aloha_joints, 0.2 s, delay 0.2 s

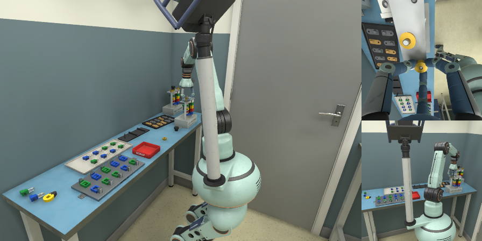R joints 52 17 91 8 66 161, 308 -383 209, 0 0 -100, -81 58 0, 20, tips 0 -21 145, 17 5 145, -12 11 144. Torso joints 244. Base. Camera -291 897 597, 41 -84 -36, -89 -45 3
[0.905, 0.297, 1.589, 0.137, 1.156, 2.812, 0.14, 0.000, -0.021, 0.145, 0.017, 0.005, 0.145, -0.012, 0.011, 0.144, 0.244, 0.000, 0.000, 0.000]

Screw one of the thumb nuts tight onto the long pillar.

[0.905, 0.295, 1.586, 0.137, 1.161, 2.769, 0.20, 0.000, -0.024, 0.146, 0.021, 0.008, 0.145, -0.015, 0.013, 0.145, 0.244, 0.000, 0.000, 0.000]
